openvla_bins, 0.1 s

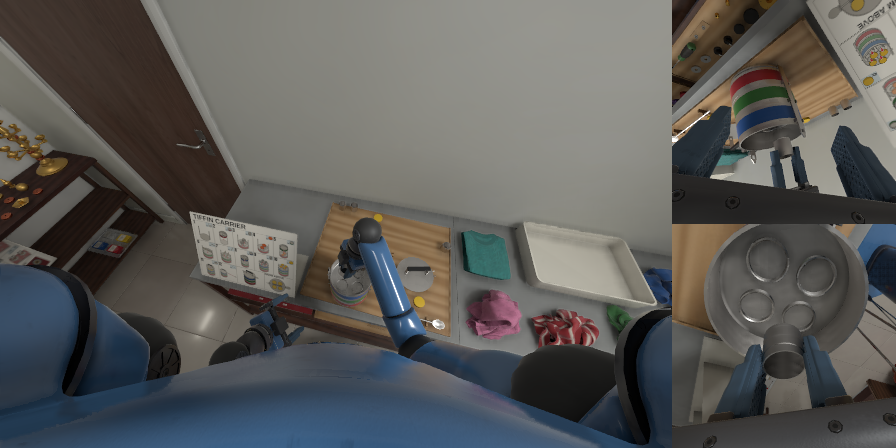R 33 154 771, -22 60 77, 34 79 -52, 36. L -134 263 663, 36 -7 93, -47 -88 12, 94. Base. Camera 940, 0 -55 -84

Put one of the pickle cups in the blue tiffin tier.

127 135 134 128 128 128 2 128 128 128 128 128 128 255 128 128 128
